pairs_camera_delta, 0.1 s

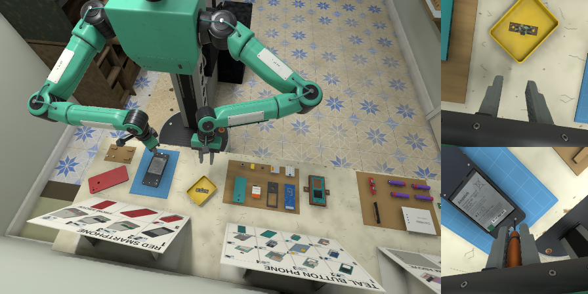R -298 8 983, 2 48 88, -68 -63 36, 15. L -58 57 920, -4 74 67, -99 -14 9, 31. Base. Camera 1751, -2 -48 -88

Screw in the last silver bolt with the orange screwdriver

R: position x=+0 y=+0 z=-1 rotation rx=-0.8 ry=-14.2 rz=-26.4 grip=-15 | L: position x=+0 y=+0 z=+0 | base forward=+0 left=+0 turn_left=+0.0
